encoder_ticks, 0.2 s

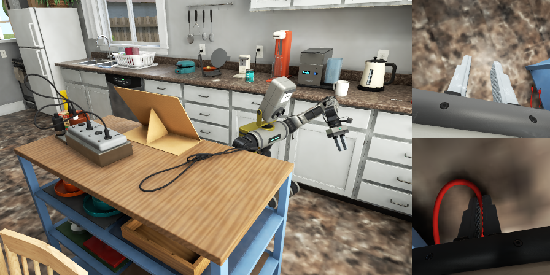R joints -5 28 -49 31 56 -14 -15, 102 -396 18, 1 -6 -100, -22 97 -6, 7. L joints 135 45 -104 113 -82 74 54, 460 137 793, 54 -13 -83, -24 -97 0, 29. Torso joints 22. Base. Camera 1032 -1242 1471, -72 56 -41, 62 78 -3
1992,2369,1486,2397,2689,1891,1876,7,3580,2558,859,3332,1117,2890,2662,29,22,0,0,2048

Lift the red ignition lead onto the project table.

1939,2424,1516,2534,2565,1843,1996,0,3580,2559,859,3332,1117,2890,2663,29,22,0,0,2048
